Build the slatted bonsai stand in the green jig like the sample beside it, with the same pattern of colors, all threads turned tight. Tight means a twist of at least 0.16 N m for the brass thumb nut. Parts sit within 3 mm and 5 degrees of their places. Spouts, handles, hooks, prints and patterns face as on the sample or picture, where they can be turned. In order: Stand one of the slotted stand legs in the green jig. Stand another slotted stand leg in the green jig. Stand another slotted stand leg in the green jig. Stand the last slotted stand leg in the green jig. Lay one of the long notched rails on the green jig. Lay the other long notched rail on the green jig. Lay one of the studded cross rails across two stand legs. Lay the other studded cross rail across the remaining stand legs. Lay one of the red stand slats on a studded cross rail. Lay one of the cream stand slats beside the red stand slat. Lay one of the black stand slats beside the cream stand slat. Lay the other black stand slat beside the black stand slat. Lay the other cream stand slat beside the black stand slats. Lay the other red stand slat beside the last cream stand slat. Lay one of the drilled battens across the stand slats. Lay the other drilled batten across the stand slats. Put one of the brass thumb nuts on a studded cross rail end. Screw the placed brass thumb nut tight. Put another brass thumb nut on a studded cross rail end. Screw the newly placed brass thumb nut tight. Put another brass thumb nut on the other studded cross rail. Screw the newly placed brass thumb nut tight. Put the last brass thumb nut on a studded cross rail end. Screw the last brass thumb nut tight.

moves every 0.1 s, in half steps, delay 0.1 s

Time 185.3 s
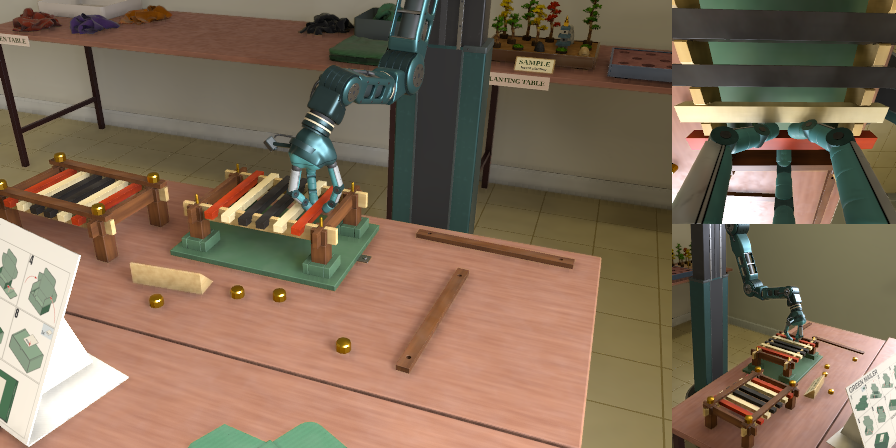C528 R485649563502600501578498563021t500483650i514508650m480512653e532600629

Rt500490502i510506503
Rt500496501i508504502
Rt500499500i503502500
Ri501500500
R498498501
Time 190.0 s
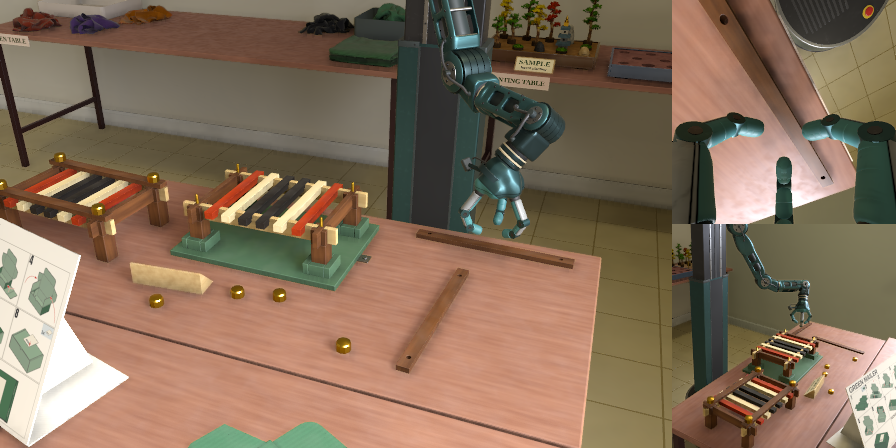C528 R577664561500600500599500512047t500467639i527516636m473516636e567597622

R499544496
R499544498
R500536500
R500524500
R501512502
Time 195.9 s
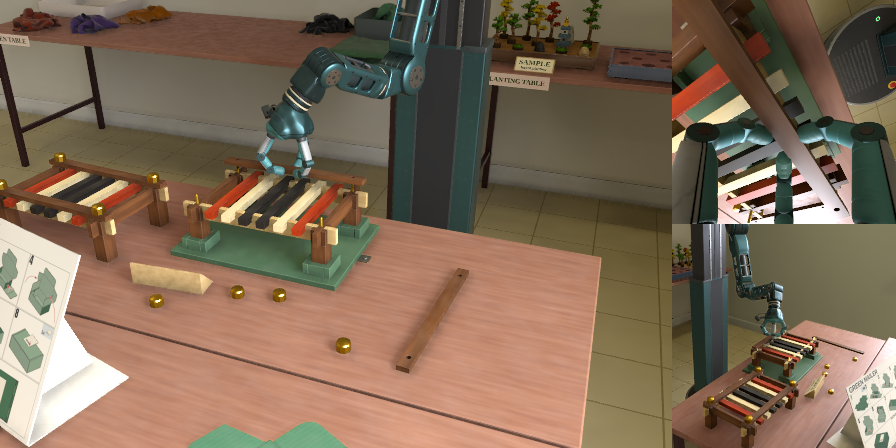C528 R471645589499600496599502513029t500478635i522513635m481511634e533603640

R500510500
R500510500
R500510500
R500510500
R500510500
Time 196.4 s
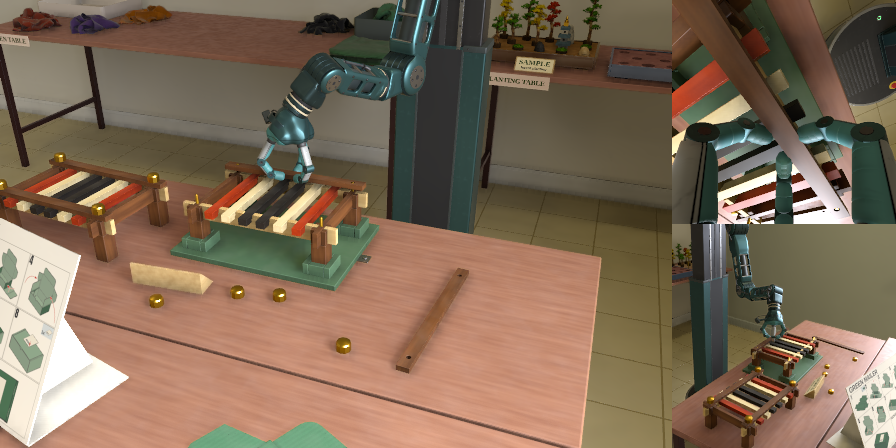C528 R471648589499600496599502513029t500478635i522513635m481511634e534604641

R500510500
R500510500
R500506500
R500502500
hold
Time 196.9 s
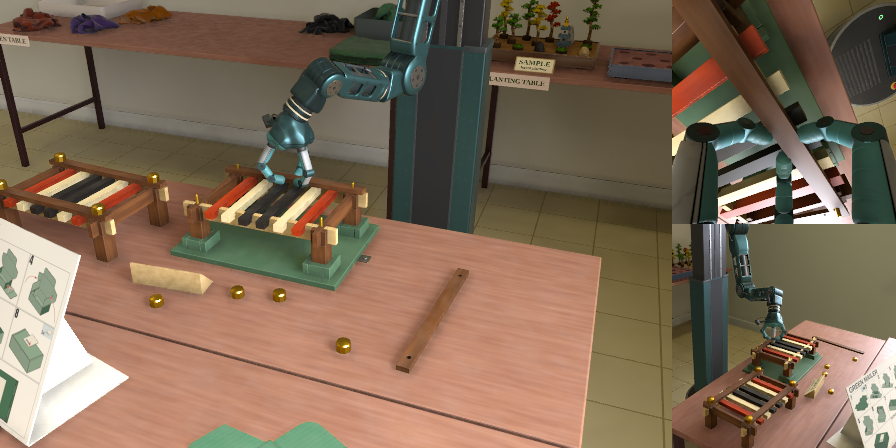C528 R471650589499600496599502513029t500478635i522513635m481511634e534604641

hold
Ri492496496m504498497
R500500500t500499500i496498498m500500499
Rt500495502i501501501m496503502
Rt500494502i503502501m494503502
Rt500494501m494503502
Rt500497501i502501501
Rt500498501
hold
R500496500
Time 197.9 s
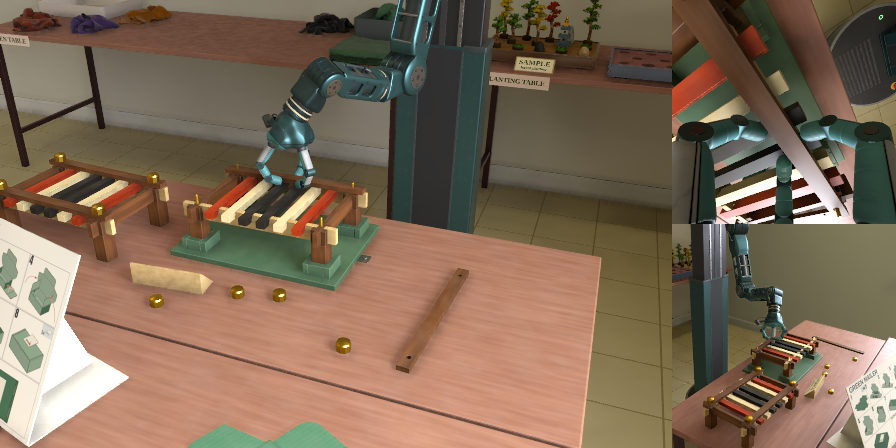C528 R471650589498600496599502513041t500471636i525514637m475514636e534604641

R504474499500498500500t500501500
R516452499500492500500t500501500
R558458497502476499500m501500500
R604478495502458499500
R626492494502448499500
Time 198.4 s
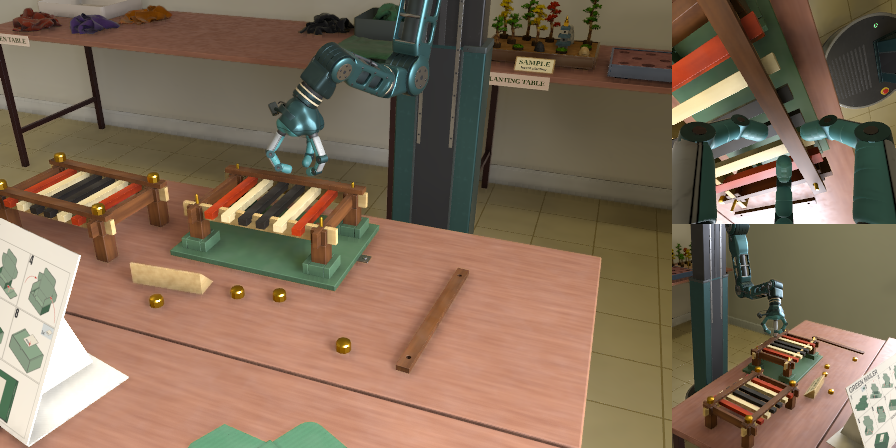C528 R480642588499600497597502526041t500472637i525514637m475514636e536604642

R631498494502446499500
R631500494502444499500
R631502494501444497500
R631502494501446497500
R630502492501444497500
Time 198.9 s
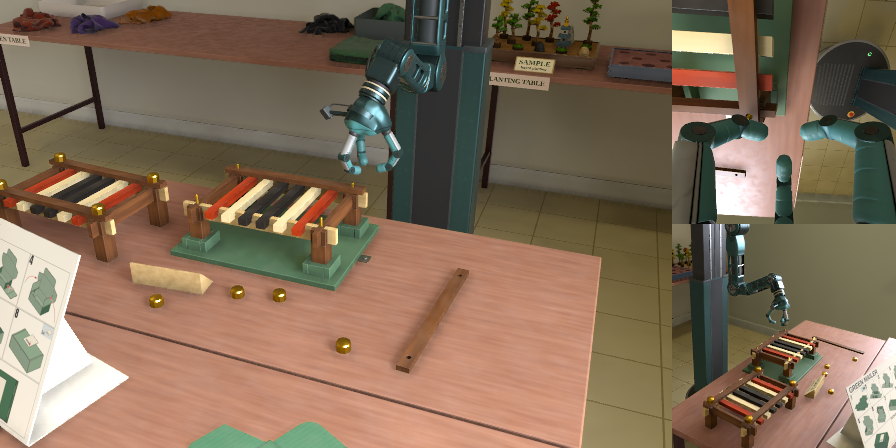C528 R519641587499600498568502573040t500472637i525514637m476514636e550607660

R630502492501444497500
R632502492501446497500
R633506494502446499500
R630512492502446499500
R622530493501448497500
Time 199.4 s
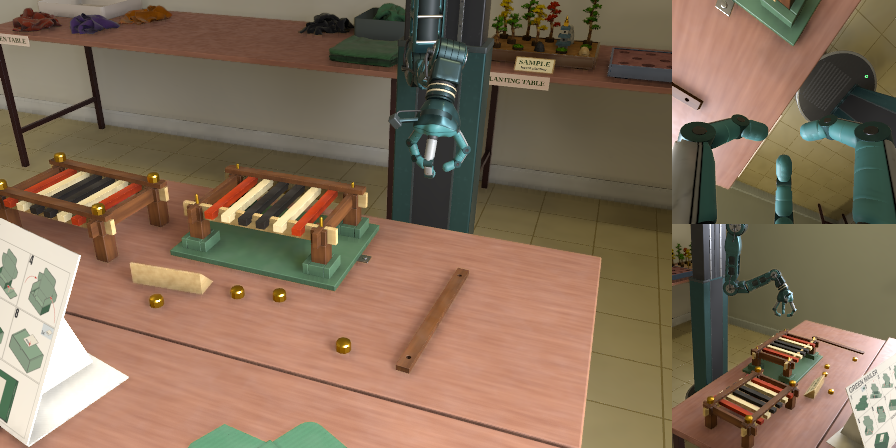C528 R551642586499600500527501596040t500472637i525514637m476514636e549607665

R612548494501452497500
R585564495499464498500
R556574496499478498500
R527566499501490497500
R510548499
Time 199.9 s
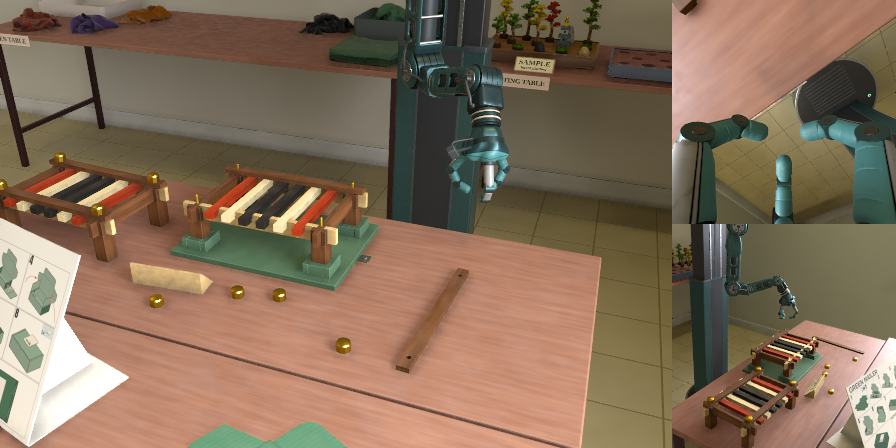C528 R574658585499600501494499600040t500472637i525514637m476514636e548607663

R504526499
R500510500499500498500
hold
R500500500
hold
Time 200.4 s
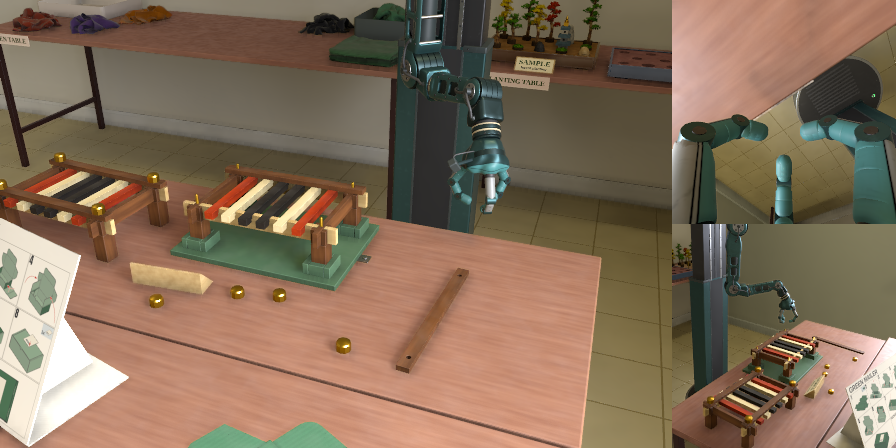C528 R574662585500600500494500600040t500472637i525514637m476514636e548607663

B505500500
B515500500
B526500500
R498502494500500500500 B536500500
B545500500
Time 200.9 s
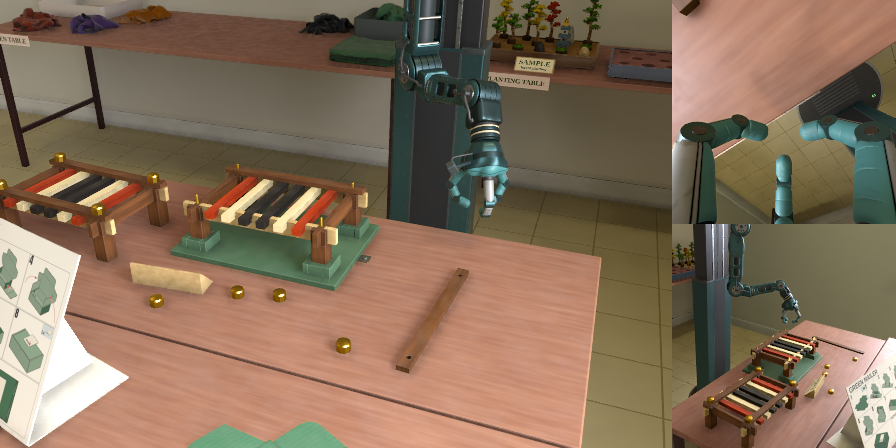C528 R571661576499600500494500600040t500472637i525514637m476514636e544607654

B552500500
B558500500
B563500499
B566500499
B567500500
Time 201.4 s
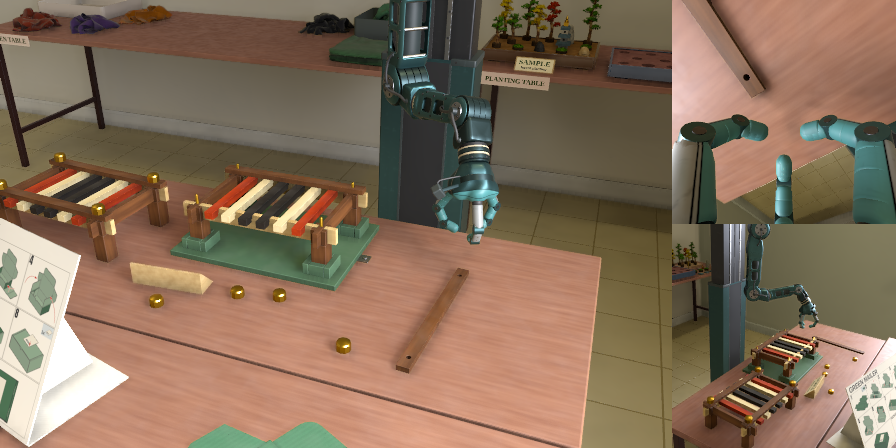C528 R559661545500600500494500600040t500472637i525514637m476514636e532607624

B566500500
B564500500
B560500500
B555500500
B548500500
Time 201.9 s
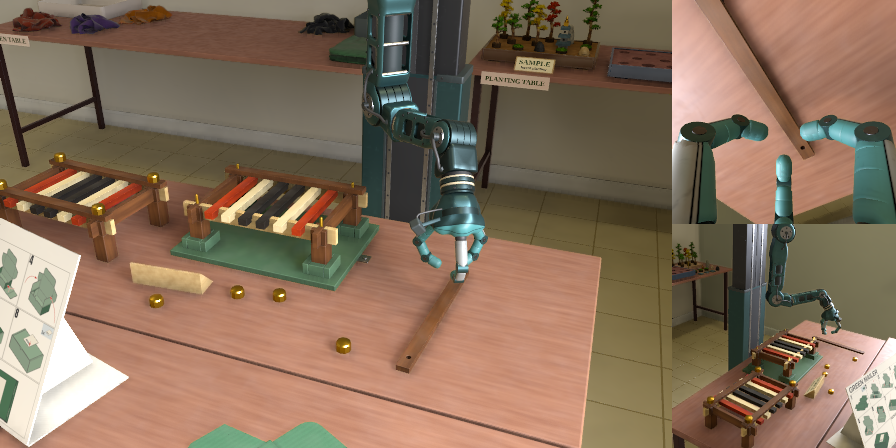C528 R547662513500600500494500600040t500472637i525514637m476514636e520607592

B540500500
B530500500
B520500500
R501498504 B510500500
hold
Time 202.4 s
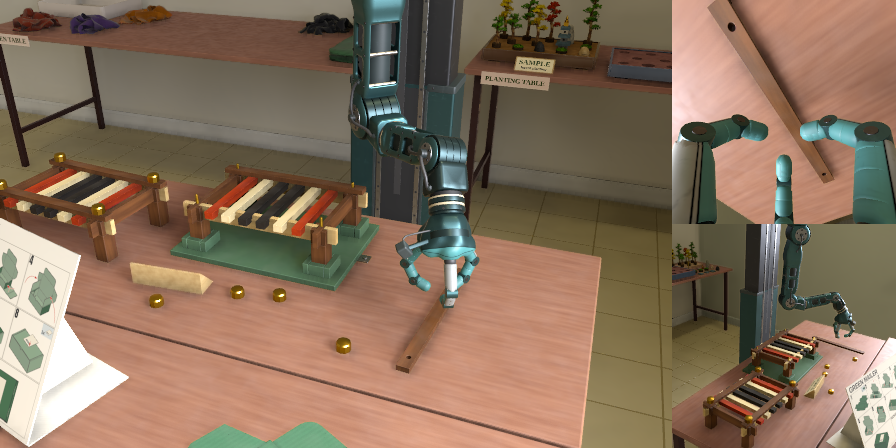C528 R541662499500600500494500600040t500472637i525514637m476514636e515607578

hold
hold
hold
hold
R502502506
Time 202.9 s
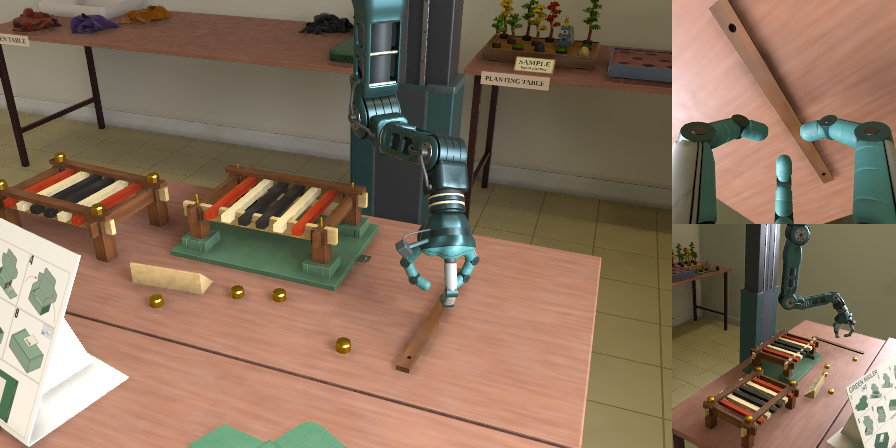C528 R541662500500600500494500600040t500472637i525514637m476514636e515607578

R504506511
R503510509
R501512504
R500508500
R499504498
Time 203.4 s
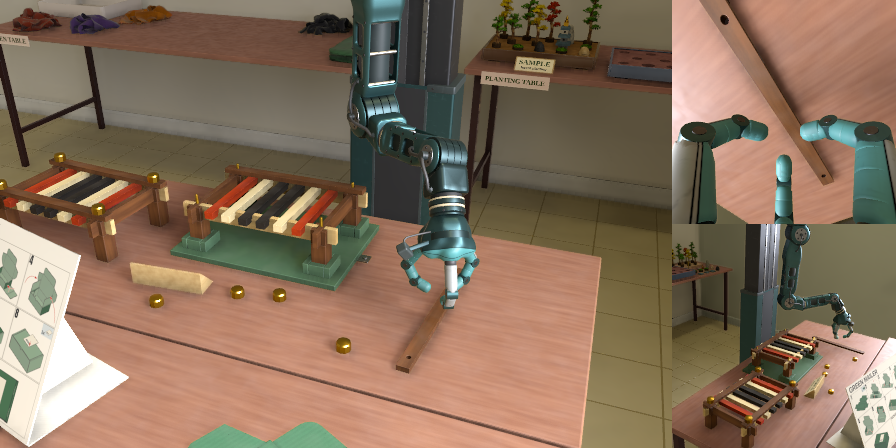C528 R542664502500600500494500600040t500472637i525514637m476514636e514607580

hold
hold
R501516502t500497500i502501500m497501500
R503536501t500496500i503502500m497502500
R502546499
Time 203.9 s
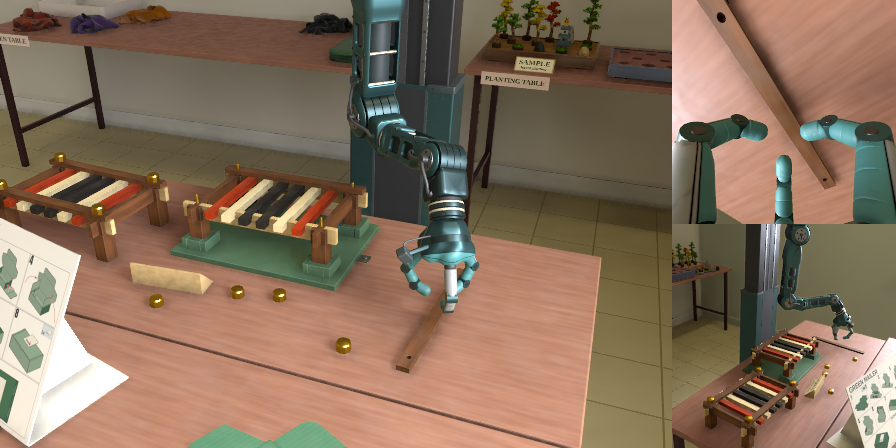C528 R542667502500600500494500600043t500470637i526515637m474515636e514607579

R500544500499500498500
R500536500
R500526500
R500512500
hold
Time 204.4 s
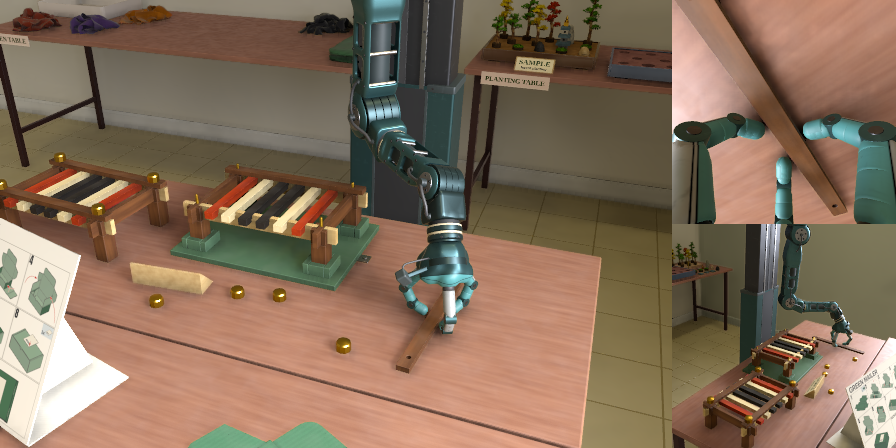C528 R542676502500600500494500600048t500468637i528516637m473516636e515607579

hold
Rt500505500i495497500m505497500
Rt500511500i491495500m510494500
Ri489494500m510494500
Rt500504500i496498500m504498500
Rt500500498i498499497m501499498
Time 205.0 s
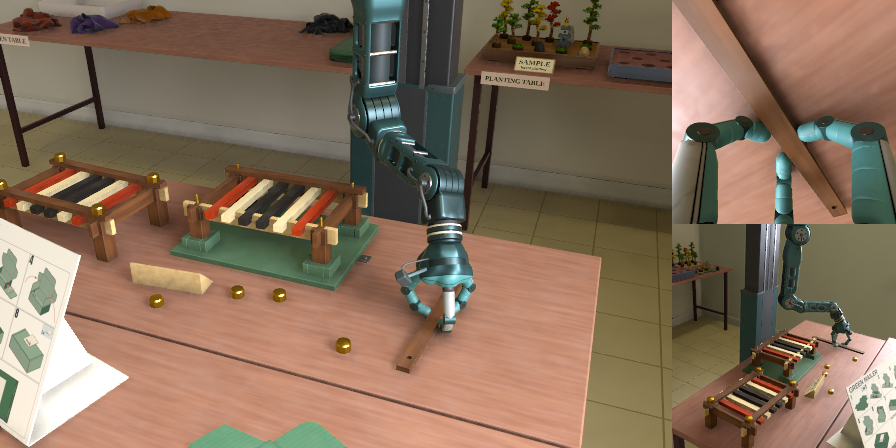C528 R542676502500600500494500600031t500476637i522513637m480512637e515607579

Rt500502496i494496494m504497495
Rt500505496i491495493m507496494
hold
Rt500504498
hold
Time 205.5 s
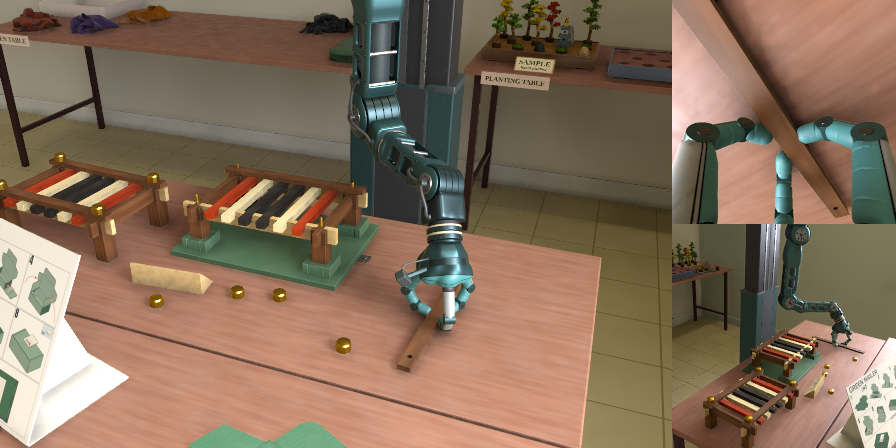C528 R542676502500600500494500600029t500478635i522513635m482511634e515607579

hold
R500472500
R497442499
R492412501500502500500
R480392503500506500500
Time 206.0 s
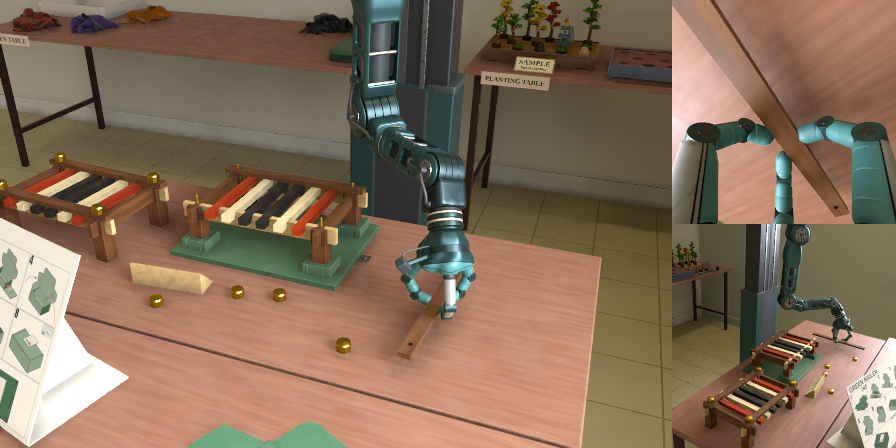C528 R541665501501600499494501600028t500479634i522513635m482510634e514607580

R460386507502514499500
R438394510503522501500
R413418517503530501500
R394444525500540500500
R385468534500546500500
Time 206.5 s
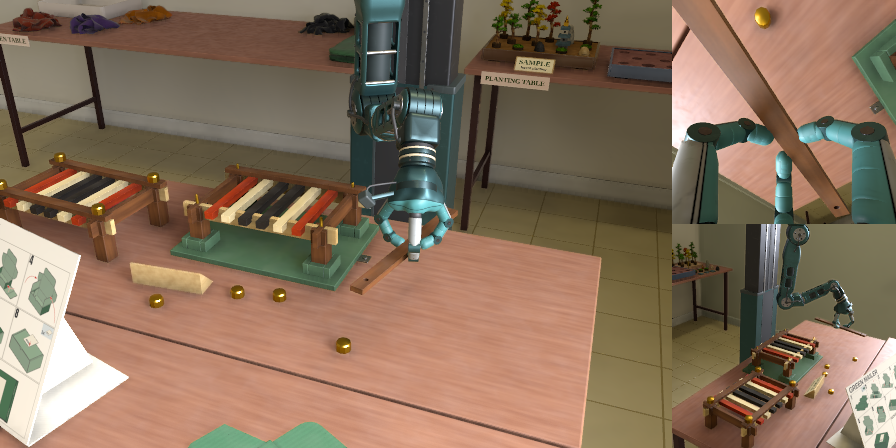C528 R523640505501600499518501598028t500479634i522513635m482510634e515606584

R381488542503550501500
R381498546501554502500
R385502553501556502500
R389502558501556502500
R393502563501556502500
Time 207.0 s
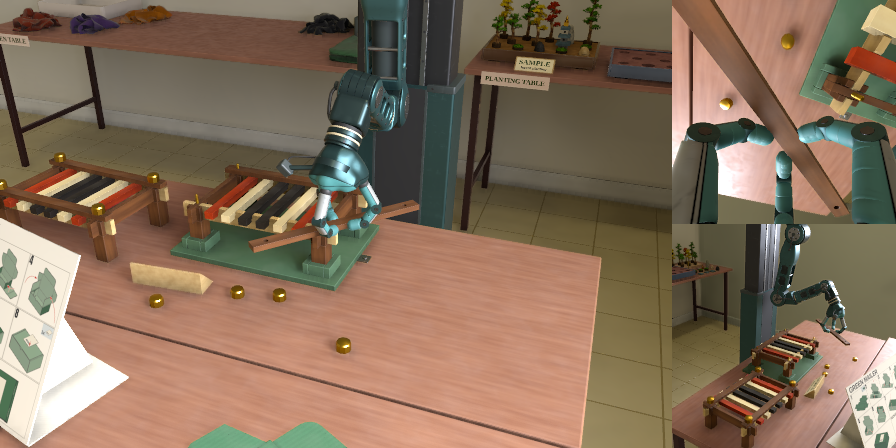C528 R495638517502600499558500581028t500479634i522513635m482510634e521605590

R398502568501556504500
R402502573501558504500
R406502580501556502500
R412504582501554502500
R422506577503548501500
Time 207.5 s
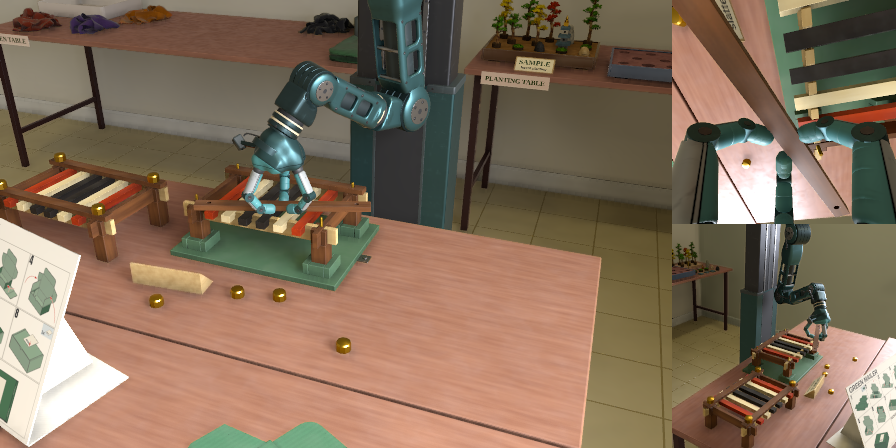C528 R466638538501600498593500537028t500479634i522513635m482510634e530605584

R438508567503540501500
R458514550503528501500
R473518532501518502500
R486514515
hold
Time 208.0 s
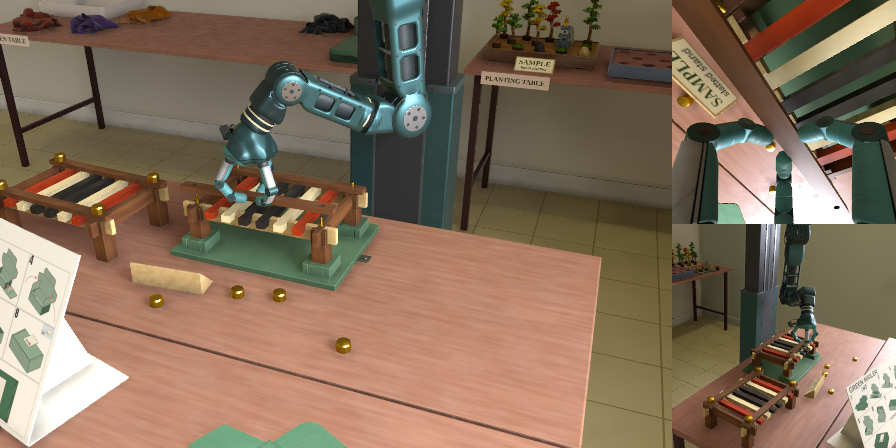C528 R456642549500600498599500515028t500479634i522513635m482510634e530606579

R500500500503500501500
hold
hold
hold
R500504500498502501500
R500510500
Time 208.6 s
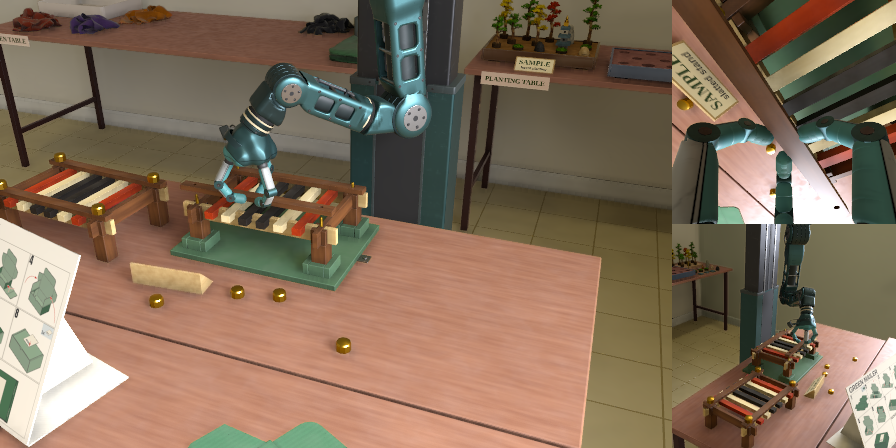C528 R455642549499600499599501515028t500479634i522513635m482510634e530606579

R500512500499502498500
R500508500499502498500
R500506500
R500506500
R500508500
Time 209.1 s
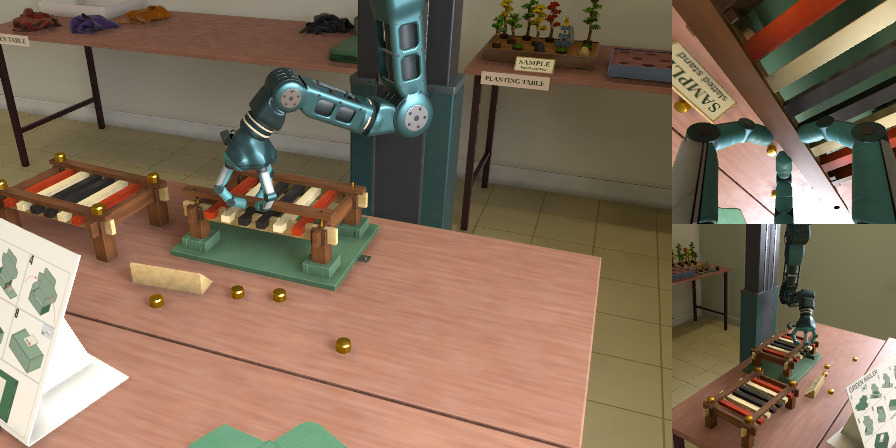C528 R455644549500600498599500513028t500479634i522513635m482510634e530606580

R500510500
R500510500
R500510500
R500512500
R500512500
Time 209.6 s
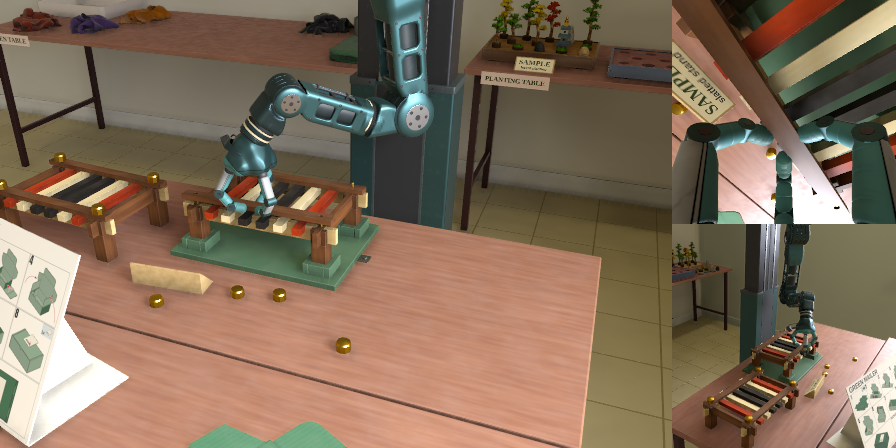C528 R455647549500600498599500513028t500479634i522513635m482510634e531606580

R500510500
R500510500
R500510500
hold
hold
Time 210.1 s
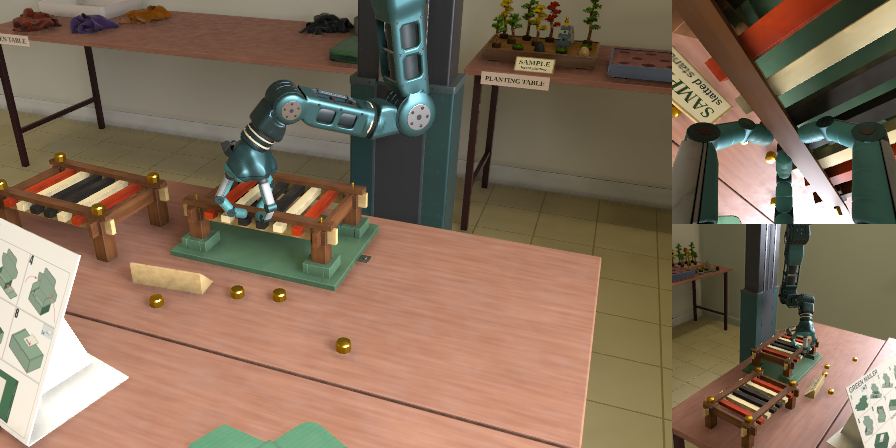C528 R455650549500600498599500513028t500479634i522513635m482510634e531605580

hold
R501500502t500501499i492496496m503498498
Rt500497501i497498499m498501501
R500498500t500493502i502501501m494503502
Rt500493502i503502501m493504502
Rt500494502m493504502
Rt500498500m497502501
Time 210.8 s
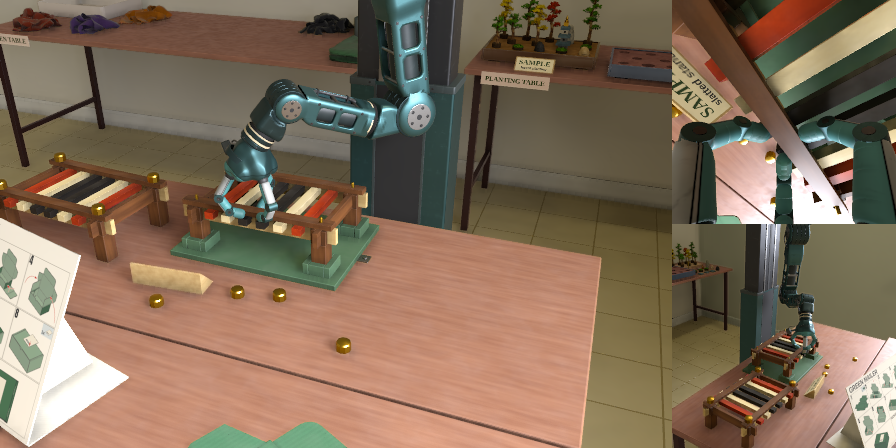C528 R455649550500600498599500513038t500472636i524514636m477513636e532605580

hold
R500496500
R500478500
R500460500
R500456500
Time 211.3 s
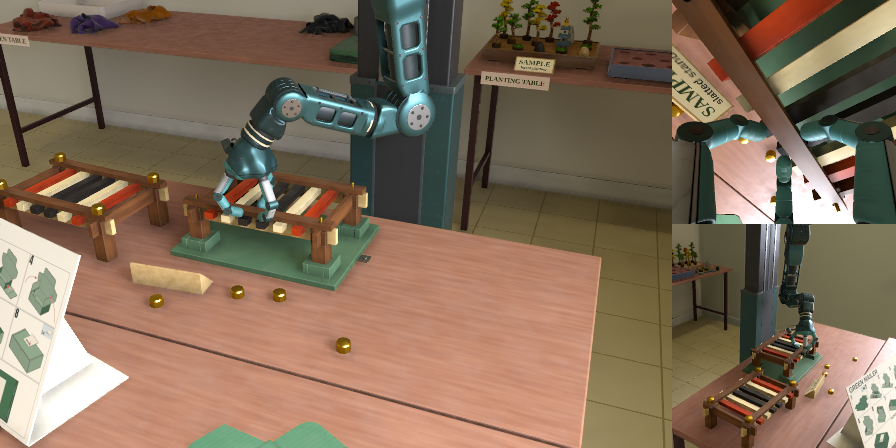C528 R455646550500600498599500513042t500471636i525514636m475515636e531606580

R500462500
R500478500
hold
hold
hold
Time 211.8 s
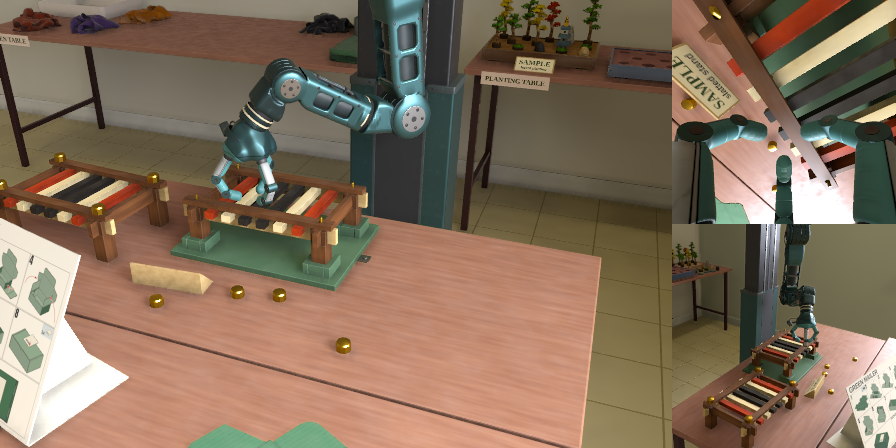C528 R455640550500600498599500513042t500471636i525514636m475515636e529606579

R479500482500512500500t500502500i498499499m502499499
R453500461500526500500t500505499i496497498m504497498
R427500440502540499500t500502500i499499500m501499500
R409502425502550499500t500499501
R400502415502554499500t500498501
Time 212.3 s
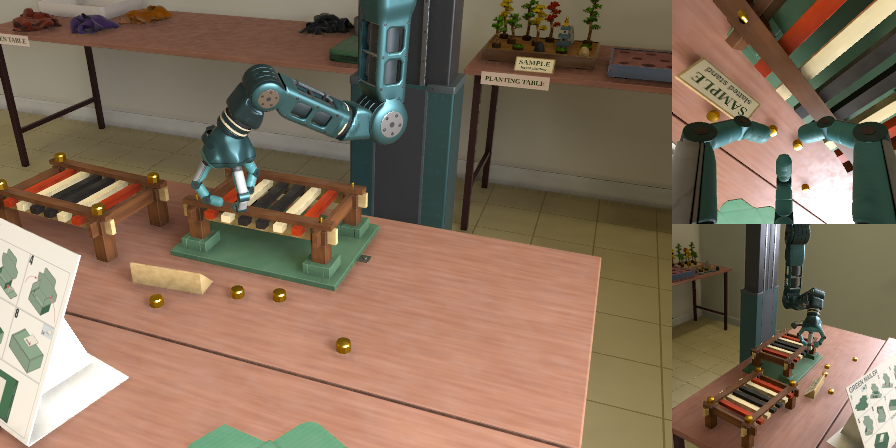C528 R441640538500600499599500485037t500474636i523513636m477513636e510607569

R400502415502556499500
R404510420500554500500
R409524425501550502500
R427542438501540502500
R447554455500530500500
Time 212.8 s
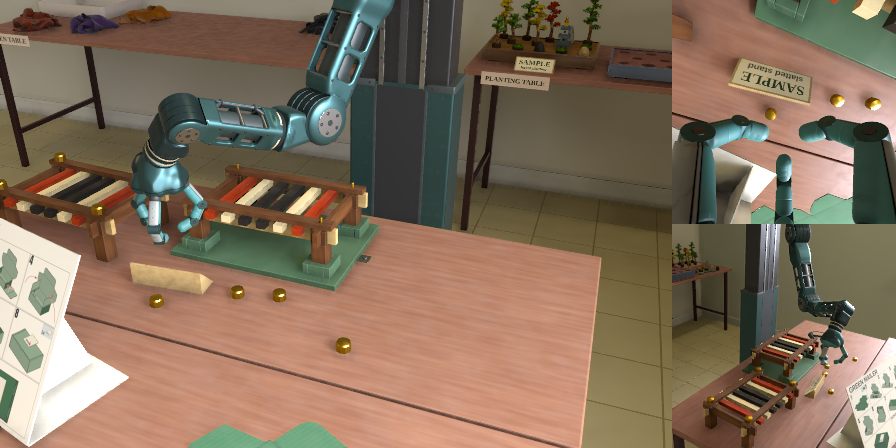C528 R416645517500600500581500442038t500472636i523514636m476514636e483595547

R471556476500518500500
R489546491500508500500
R499528498
hold
hold
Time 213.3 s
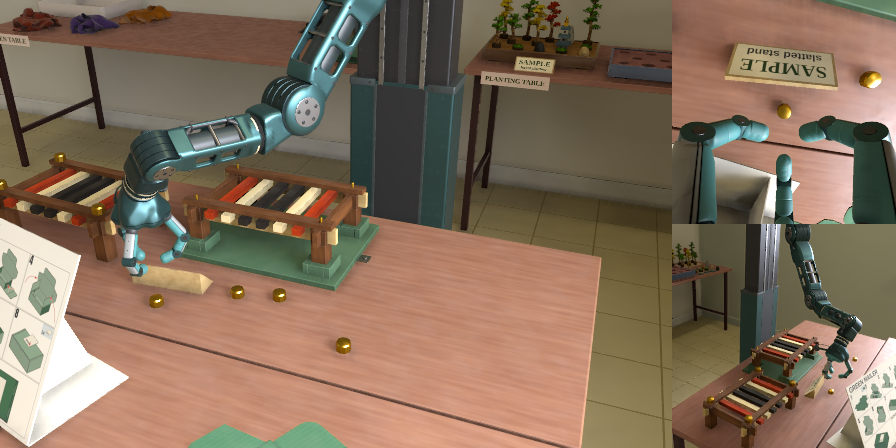C528 R412655513500600500576500435038t500472636i523514636m476514636e477590542

R500502500
R500510500e501510502
R500524500e503526501
R501536502e503540501
R500538500e501540502
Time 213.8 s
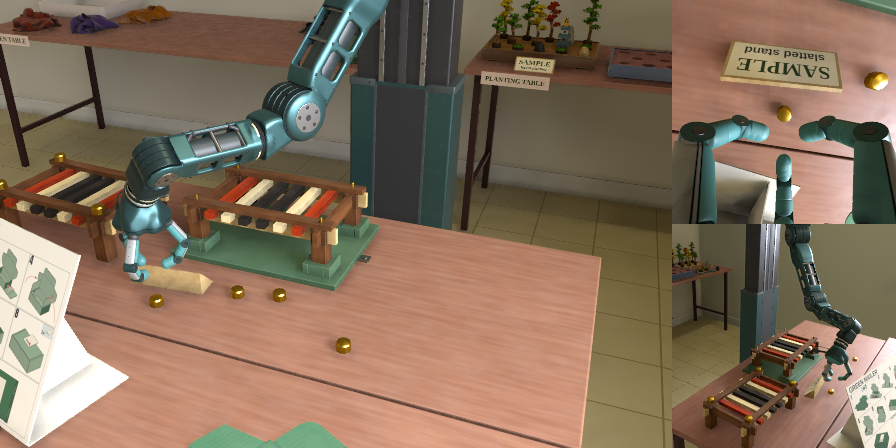C528 R412659513500600500576500435038t500472636i523514636m476514636e477593542

R500530500e500530500
hold
hold
hold
hold
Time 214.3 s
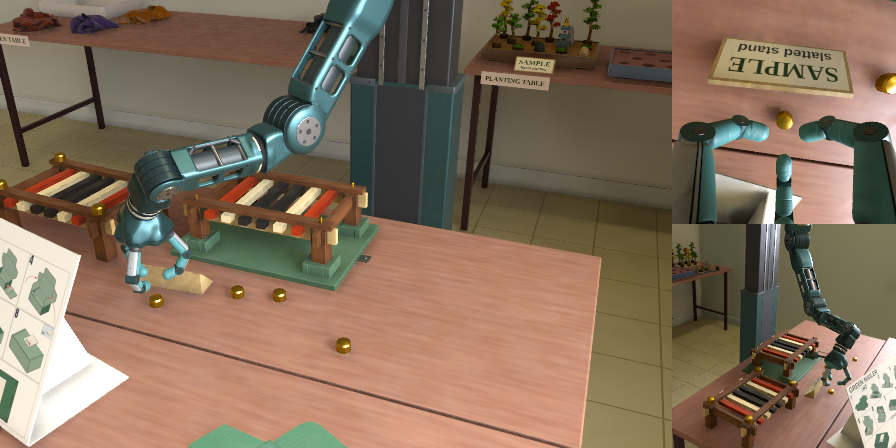C528 R412663513500600500576500435038t500472636i523514636m476514636e477599542

hold
R500520500
R503538501
R503546501
R500546500499502503500
R500538500
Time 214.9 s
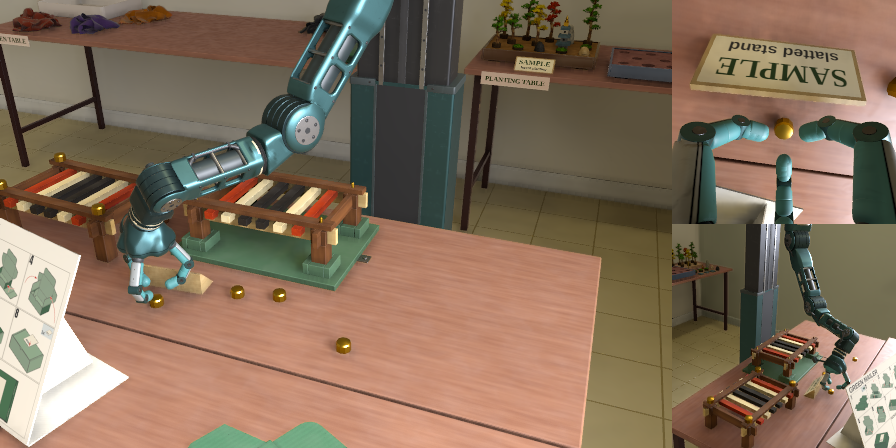C528 R412671513500600500576500435038t500472636i523514636m476514636e476598541

R500524500
R500512500
hold
hold
hold
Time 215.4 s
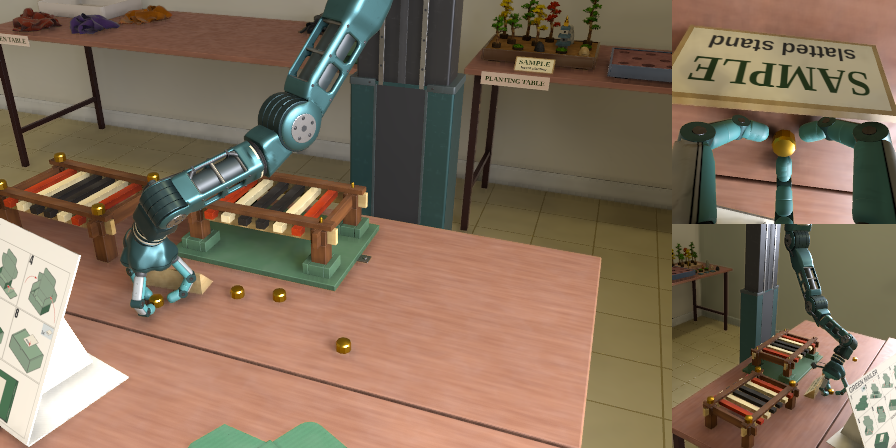C528 R412676513499600500575500434038t500472636i523514636m476514636e475597541

Rt500506500i496497500m505497500
Ri491495500m509495500
Ri496498500m504498500
Rt500503500i496498500m504498500
Rt500503500i497498500m503498500
Rt500503500
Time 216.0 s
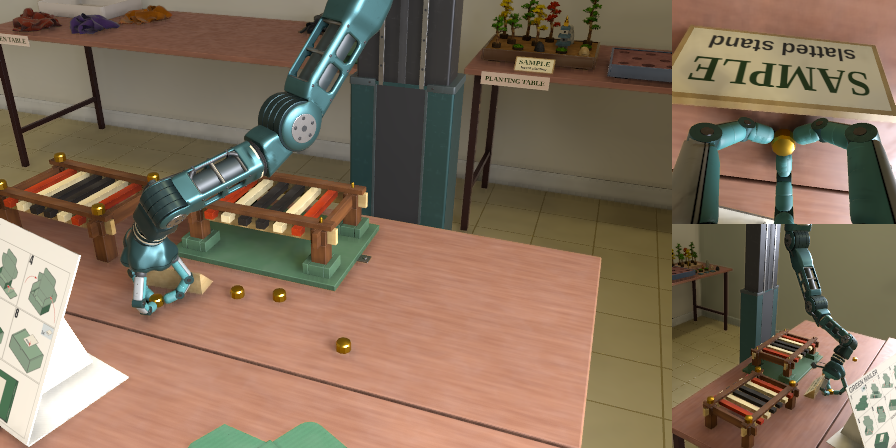C528 R412676514499600500575500434024t500479637i517510636m483510636e475597541

Rt500500499i498499499m502499499
Rt500502497i496497496m504497496
Rt500504496i493496494m507496494
Ri493496495
Rm506496496
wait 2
